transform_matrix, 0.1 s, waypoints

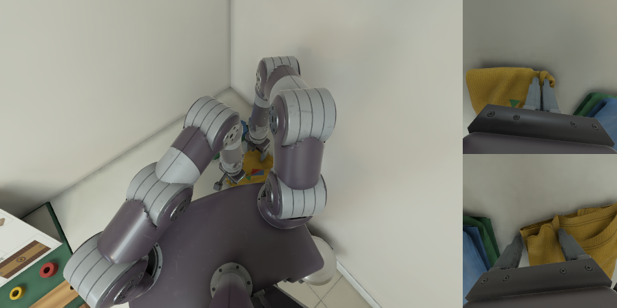R 343 -281 15, -6 -3 -100, -90 -43 7, 72. L 262 -133 32, 1 -1 -100, 92 40 0, 8. Base. Camera -1 -25 871, 40 -16 -90, -37 -93 0
right matrix: 0.427 -0.902 -0.064 0.343 -0.904 -0.426 -0.025 -0.281 -0.004 0.069 -0.998 0.015; gripper: 0.072
left matrix: -0.396 0.918 0.009 0.262 0.918 0.396 -0.012 -0.133 -0.014 0.003 -1.000 0.032; gripper: 0.008
base: 0.000 0.000 0.000

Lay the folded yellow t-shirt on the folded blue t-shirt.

right matrix: 0.427 -0.902 -0.066 0.343 -0.904 -0.427 -0.020 -0.281 -0.010 0.068 -0.998 0.012
left matrix: -0.402 0.916 0.004 0.262 0.916 0.402 -0.003 -0.133 -0.004 0.003 -1.000 0.032; gripper: 0.007
base: -0.001 0.000 0.000
